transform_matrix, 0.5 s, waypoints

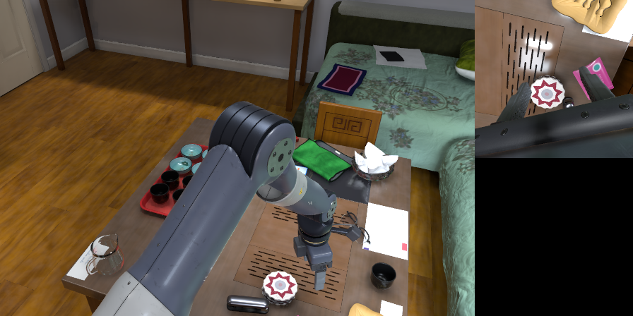R 583 -77 128, 6 -8 -100, -72 -70 1, 76. Base. Camera -30 -280 930, 65 46 -60, 58 -82 1
matrix: 0.695 -0.716 0.059 0.583 -0.712 -0.698 -0.076 -0.077 0.095 0.011 -0.995 0.128; gripper: 0.076
base: 0.000 0.000 0.000

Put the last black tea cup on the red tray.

matrix: 0.692 -0.702 0.169 0.732 -0.680 -0.712 -0.175 -0.204 0.243 0.006 -0.970 0.085
